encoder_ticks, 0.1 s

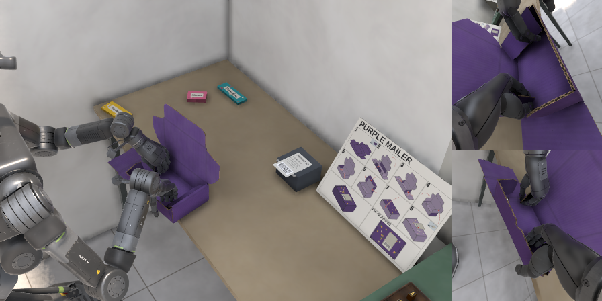R joints 21 18 -27 117 28 -90 -6, 415 -94 826, 0 -10 -100, 72 69 -7, 58, tips 15 10 125, 21 83 125, 4 83 125, -12 84 121, -27 86 109. L joints 31 21 -34 99 39 -71 -31, 496 81 798, 23 11 -97, -44 90 0, 0, tips 16 -38 124, 21 -50 124, 5 -50 124, -12 -50 120, -27 -54 109. Torso joints 290. Base. Camera -50 -1238 2166, 40 63 -67, 84 -54 0
2291,2251,1741,3377,2372,1024,1975,58,15,10,125,21,83,125,4,83,125,-12,84,121,-27,86,109,2398,2284,1657,3169,2494,1245,1695,0,16,-38,124,21,-50,124,5,-50,124,-12,-50,120,-27,-54,109,290,0,0,2048

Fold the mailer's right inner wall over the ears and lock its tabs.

2291,2241,1742,3364,2349,1015,2004,58,15,10,125,21,83,125,4,84,125,-12,82,122,-27,86,109,2394,2280,1648,3137,2496,1254,1684,0,17,-57,116,21,-44,121,5,-47,123,-12,-50,120,-27,-53,109,289,0,0,2048
